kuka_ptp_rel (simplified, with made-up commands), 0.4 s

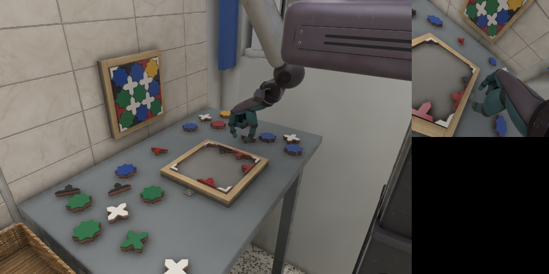R joints 17 85 -16 121 -25 -66 7, 338 -119 65, 0 1 -100, 100 -2 0, 19, tips 15 23 125, 15 71 125, 6 44 74, -10 40 65, -21 39 60. Torso joints 971. Base. Camera -7 540 449, 52 -71 -47, -81 -59 -1

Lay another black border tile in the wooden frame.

PTP_REL {A1 4.95, A2 3.16, A3 -2.96, A4 -10.59, A5 -8.02, A6 3.94, A7 4.74}
GRIP(18.6)
